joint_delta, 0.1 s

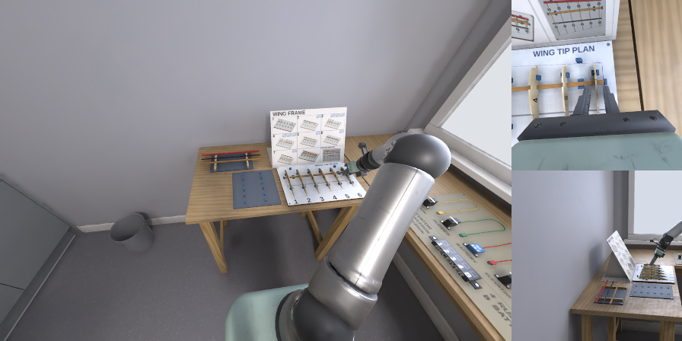R joints 48 45 7 85 29 33 114, 581 -410 883, 48 0 -88, 0 -100 0, 24. Torso joints 484. Base. Camera 14 140 1500, 72 -9 -69, -12 -99 0

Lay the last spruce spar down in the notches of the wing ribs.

R495485493496497519508500
